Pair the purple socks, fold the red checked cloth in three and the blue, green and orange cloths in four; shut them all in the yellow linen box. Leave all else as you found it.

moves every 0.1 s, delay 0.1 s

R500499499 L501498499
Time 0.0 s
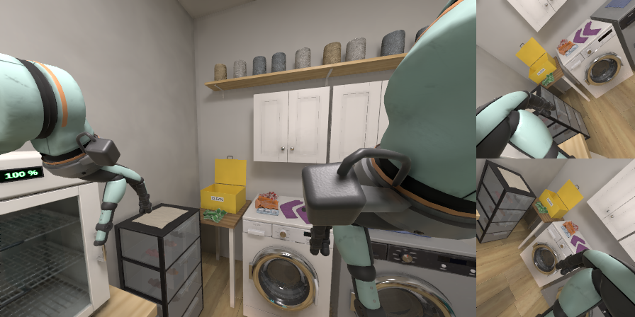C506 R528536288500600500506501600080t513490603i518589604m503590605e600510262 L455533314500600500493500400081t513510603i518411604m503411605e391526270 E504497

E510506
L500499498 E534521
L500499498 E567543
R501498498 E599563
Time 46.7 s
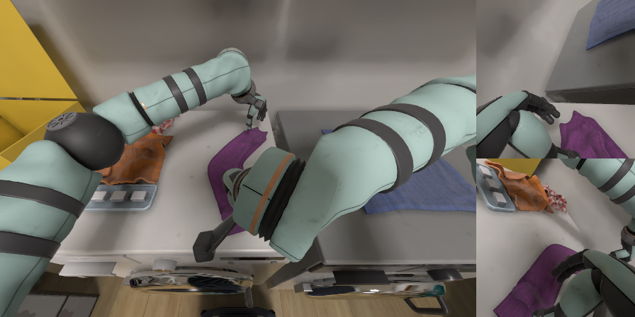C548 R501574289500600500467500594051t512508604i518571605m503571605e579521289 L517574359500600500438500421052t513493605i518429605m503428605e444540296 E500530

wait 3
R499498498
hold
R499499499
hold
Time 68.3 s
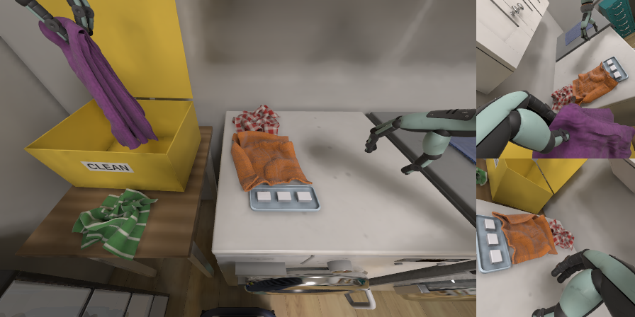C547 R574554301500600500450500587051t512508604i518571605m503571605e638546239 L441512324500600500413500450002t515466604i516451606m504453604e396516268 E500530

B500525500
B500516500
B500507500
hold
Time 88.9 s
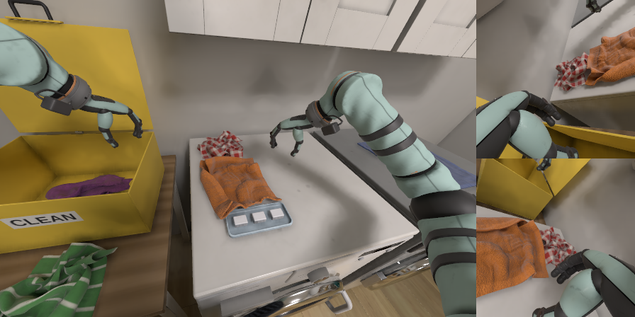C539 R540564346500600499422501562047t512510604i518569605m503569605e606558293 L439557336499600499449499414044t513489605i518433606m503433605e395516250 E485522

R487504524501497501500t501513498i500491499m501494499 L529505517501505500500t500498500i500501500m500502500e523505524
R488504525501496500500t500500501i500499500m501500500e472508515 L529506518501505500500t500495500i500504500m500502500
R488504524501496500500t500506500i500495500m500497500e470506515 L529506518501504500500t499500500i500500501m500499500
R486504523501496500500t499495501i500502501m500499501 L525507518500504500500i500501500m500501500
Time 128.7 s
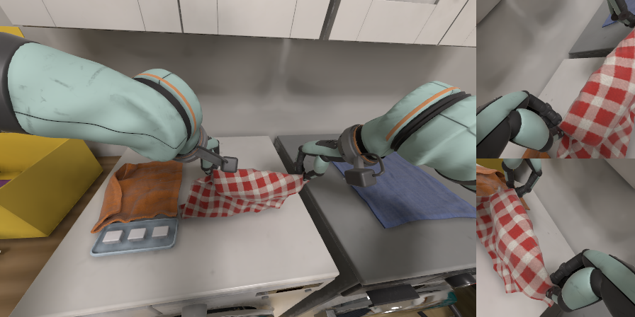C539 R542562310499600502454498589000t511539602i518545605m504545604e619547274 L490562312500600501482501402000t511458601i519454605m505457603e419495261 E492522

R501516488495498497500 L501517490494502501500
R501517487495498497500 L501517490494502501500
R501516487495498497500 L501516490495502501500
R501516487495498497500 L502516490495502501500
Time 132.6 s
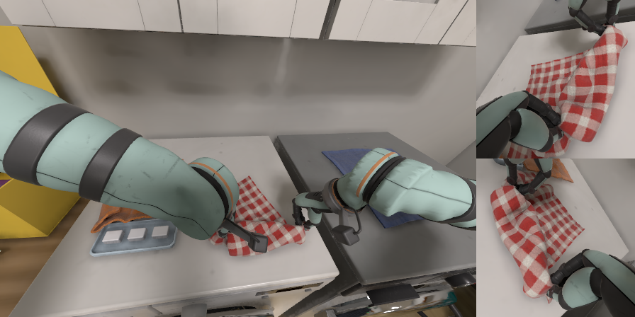C539 R544586295513597478448525582000t511540602i518545605m502545605e622554271 L499586289494597476479475406000t511458601i519454605m505457603e431500270 E492522

Rt502492502i499502500m501502500 Lt502510504i499499501m499496502
Rt502490503i499504500m500503500 Lt502512504m500495502
Rt503489503 Lt503513504i499499500
Rt502490502i499504500m500503500 Lt501509502i499498500m500497501
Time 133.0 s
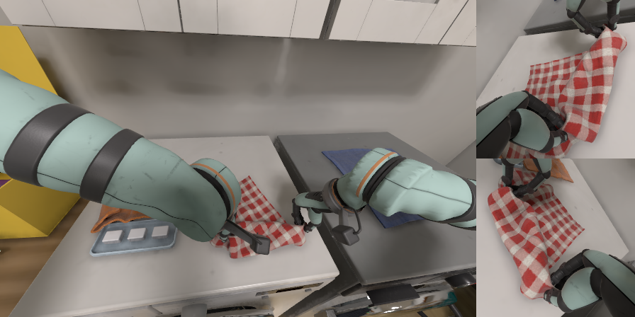C539 R544586295513597478448525582002t512533604i518547605m504548605e622554271 L499586289494597475479475406002t512467604i518452606m503453605e432500269 E492522

Rt500496500i500503500 Lt500504500i500497500m500497500
Lt499501500i500498500
Rt500501500
Rt500499500i500502500m500502500 Lt500501500i500498500m500498500
Lm500498500
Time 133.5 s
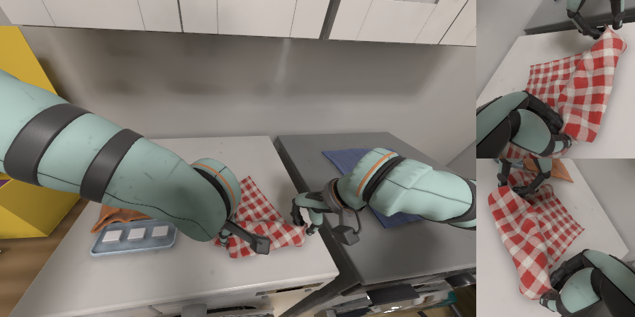C539 R544586295513597478448525582011t513527605i518551605m504551605e622554271 L499586289494597475479475406011t513473605i517449605m503449605e432500269 E492522

Rm500502500 Li500498500
hold
Rt500497500i500502500m500503500 Lt500502500i500498500m500498500
Lt500503500i500497500m500497500
Ri500502500
hold
Rt500498500i500503500m500502500 Lt500502500i500499500m500499500
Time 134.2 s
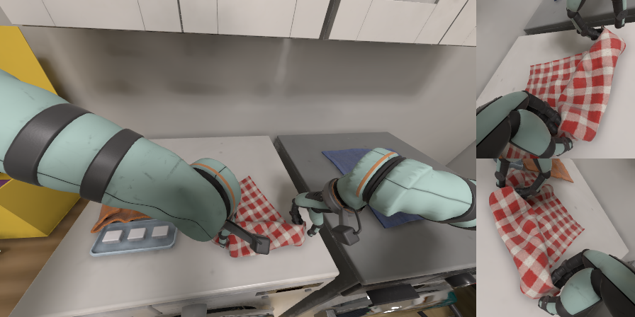C539 R544586295513597478448525582018t513524605i518554605m503555605e622554271 L499586289494597475479475406018t513476605i518445605m503445605e432500269 E492522

Rt500498500m500502500 Lt500502500i500498500m500498500
Rt500498500
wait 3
Rt500497500i500502500m500502500 Lt500502500i500498500m500498500
Rm500503500 Lt500503500i500497500m500497500
Ri500502500
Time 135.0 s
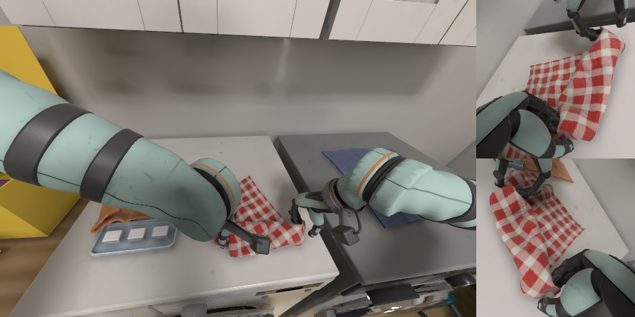C539 R544586295513597478448525582023t513522605i518557605m503557605e622554271 L499586289494597475479475406022t512478605i518443605m503443605e432500269 E492522

Rm500501500
Rt500498500i500503500m500502500 Lt500502500i500499500m500499500
Rt500498500m500502500 Lt500503500i500498500m500498500
Rt500498500
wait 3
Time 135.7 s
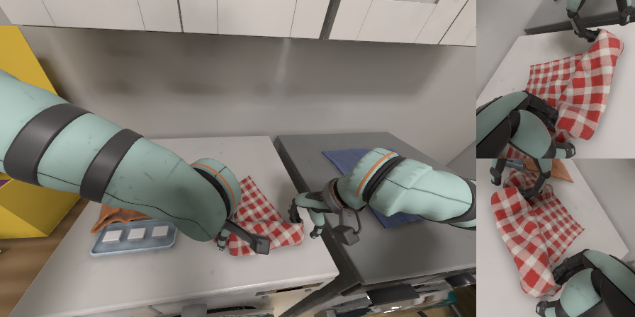C539 R544586295513597478448525582031t512517605i518562605m503561605e622554271 L499586289494597475479475406032t512483605i518439605m503439605e432500269 E492522

R499497499 L499498499
R497492502501500500500 L496492500501497500500
R496486505503501501500 L494486502503494499500
R495483506504501501500 L493484503504492499500
R495483507503500502500 L492483503504492499500
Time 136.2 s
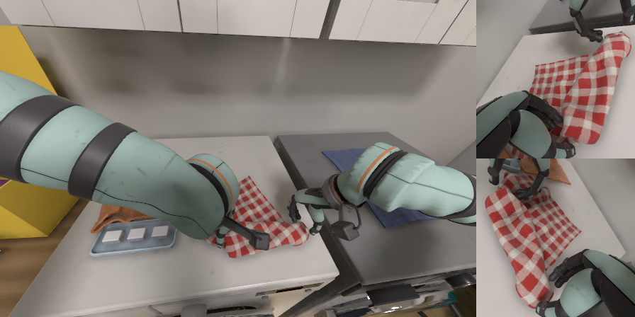C539 R543583297512597480449523583031t512517605i518562605m503561605e621552272 L498583290496597477483477404032t512483605i518439605m503439605e431498267 E492522

R495483507503501502500 L492484503503492500500e498489489
R496484506503501501500 L493485503503493500500e500490490
R497490503502500501500 L496490502502496500500
hold
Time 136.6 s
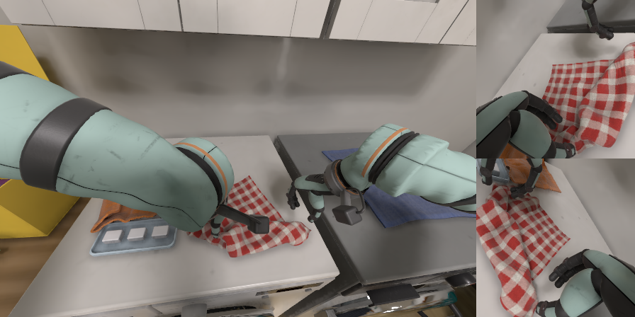C540 R542576300510598485449518584031t512517605i518562605m503561605e619549274 L495576292499598482494482402032t512483605i518439605m503439605e430493262 E492522

hold
hold
L499498498
L499498498
R495498504501500500500 L496499501501498500500
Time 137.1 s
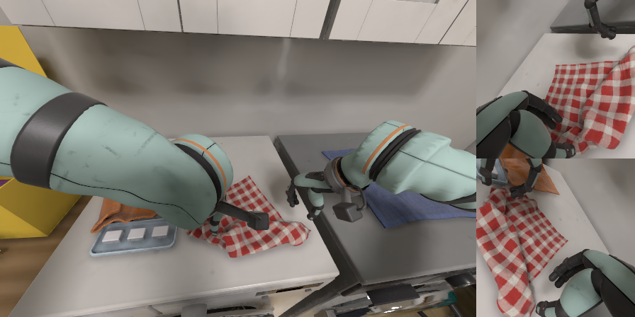C539 R541576301509598485449517584031t512517605i518562605m503561605e619549274 L495576292499598482495482402032t512483605i518439605m503439605e430492262 E492522

R488499514502500501500 L490499505503494500500
R483499522503500502500 L485499507504491500500
R481499523504500502500e480516519 L484499508504490501500
R481499522504500502500e480517518 L485499508504491501500
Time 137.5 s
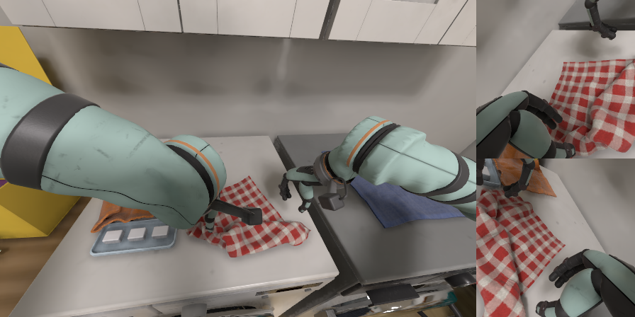C539 R537576307508599487449515584031t512517605i518562605m503561605e615552279 L491576295500599486503486401032t512483605i518439605m503439605e429492261 E492522

R482499522504500502500 L485499507504491501500
R482499522504500502500 L485499507504491501500e493505504
R481499522504500502500 L485499507504490501500e492507506
R481499523504500502500 L485500508504490501500
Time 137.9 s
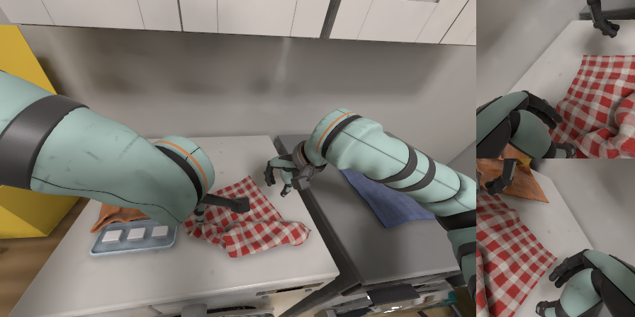C539 R529576317505600492448509585031t512517605i518562605m503561605e606558286 L485576299501600491517491402032t512483605i518439605m503439605e427491260 E492522

R481500523504500502500 L485500508504491501500
R482499523504500502500 L485499508504491501500
R482499522504500503500 L485499507504491501500
R485499516504500502500 L489499505504493500500
